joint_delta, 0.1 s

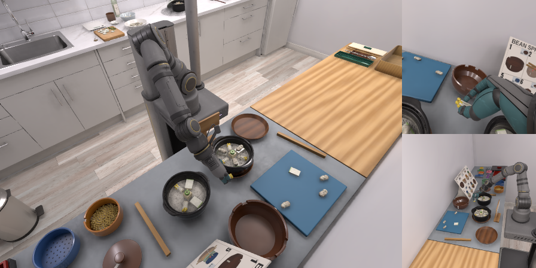R joints 81 29 57 118 26 15 -32, 491 -129 117, 13 40 -91, 95 -30 0, 5, tips 13 26 105, 13 51 106, 5 37 59. Torso joints 568. Base. Camera 748 -409 727, -56 40 -72, 62 79 -5

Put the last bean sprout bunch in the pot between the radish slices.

R606508510477504582426495t500505499i501495499m500500500 B500500500
